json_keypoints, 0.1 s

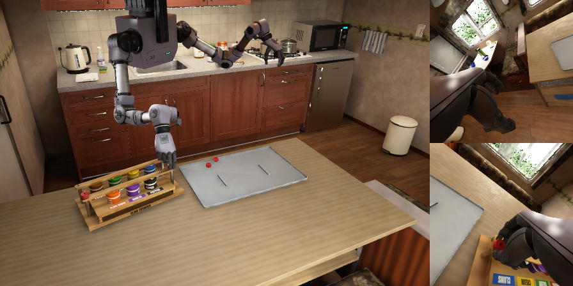R 528 -432 962, 0 0 -100, 81 -59 0, 17, tips 15 30 124, 22 64 125, 5 62 125, -12 41 57, -27 39 52. L 539 460 1214, 0 1 -100, -100 -1 0, 66, tips 15 -6 125, 24 -88 125, 5 -87 126, -11 -40 66, -27 -38 59. Base. Camera 1322 -1231 1673, -51 72 -48, 81 58 1
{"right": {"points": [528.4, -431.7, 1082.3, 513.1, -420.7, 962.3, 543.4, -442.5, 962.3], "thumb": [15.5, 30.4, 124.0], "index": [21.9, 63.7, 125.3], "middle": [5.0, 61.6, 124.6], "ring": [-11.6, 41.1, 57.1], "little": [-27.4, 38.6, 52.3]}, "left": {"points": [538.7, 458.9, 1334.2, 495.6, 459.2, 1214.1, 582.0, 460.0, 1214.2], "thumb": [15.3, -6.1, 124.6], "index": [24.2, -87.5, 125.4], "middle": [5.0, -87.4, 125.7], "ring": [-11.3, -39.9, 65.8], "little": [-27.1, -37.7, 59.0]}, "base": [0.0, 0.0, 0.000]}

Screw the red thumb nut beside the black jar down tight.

{"right": {"points": [529.6, -431.7, 1082.4, 523.9, -422.3, 962.4, 533.8, -442.4, 962.5], "thumb": [18.6, 54.7, 115.0], "index": [21.0, 49.7, 120.3], "middle": [5.0, 51.7, 120.7], "ring": [-11.6, 42.1, 56.1], "little": [-27.2, 38.9, 51.5]}, "left": {"points": [538.9, 458.7, 1334.0, 495.6, 458.8, 1214.0, 582.1, 459.6, 1214.1], "thumb": [15.3, -5.9, 124.4], "index": [24.5, -88.1, 125.4], "middle": [5.0, -87.5, 124.9], "ring": [-11.6, -40.0, 65.0], "little": [-27.1, -37.8, 59.1]}}
